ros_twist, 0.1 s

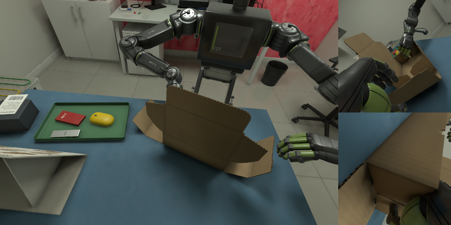R 542 -134 842, 85 -24 -47, 22 97 -10, 0, tips 18 37 107, 19 51 108, 6 45 62, -10 43 56, -22 42 50. L 567 245 924, 2 -49 -87, 12 87 -49, 41, tips 15 -20 124, 21 -75 125, 4 -76 126, -13 -76 121, -28 -78 109. Base. Camera 932 -33 1367, -66 -19 -73, -32 95 4

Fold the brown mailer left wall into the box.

right_twist: {linear: {x: 0.000, y: 0.000, z: 0.000}, angular: {x: 0.00, y: 0.00, z: 0.00}}
right_gripper: {position: 0.000}
right_thumb: {thumb_x: 0.000, thumb_y: 0.000, thumb_z: 0.000}
right_index: {index_x: 0.000, index_y: 0.000, index_z: 0.000}
right_middle: {middle_x: 0.000, middle_y: 0.000, middle_z: 0.000}
right_ring: {ring_x: 0.000, ring_y: 0.000, ring_z: 0.000}
right_little: {little_x: 0.000, little_y: 0.000, little_z: 0.000}
left_twist: {linear: {x: 0.002, y: 0.027, z: -0.005}, angular: {x: 0.03, y: 0.01, z: 0.00}}
left_gripper: {position: 0.042}
left_thumb: {thumb_x: 0.000, thumb_y: 0.000, thumb_z: 0.000}
left_index: {index_x: 0.000, index_y: 0.000, index_z: 0.000}
left_middle: {middle_x: 0.000, middle_y: 0.000, middle_z: 0.000}
left_ring: {ring_x: 0.000, ring_y: 0.000, ring_z: 0.000}
left_little: {little_x: 0.000, little_y: 0.000, little_z: 0.000}
cmd_vel: {linear: {x: 0.000, y: 0.000}, angular: {z: 0.00}}
